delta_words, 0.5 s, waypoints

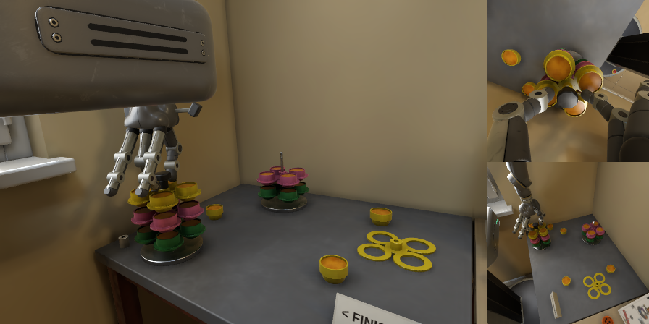R -186 151 601, 0 100 0, -24 0 -97, 47, tips 0 -36 176, 30 122 159, 0 34 178, -30 125 157. Camera 324, -2 22 98, 100 8 0

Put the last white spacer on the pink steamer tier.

R right 0 close 32t500517500i500503498m500483500r500500500
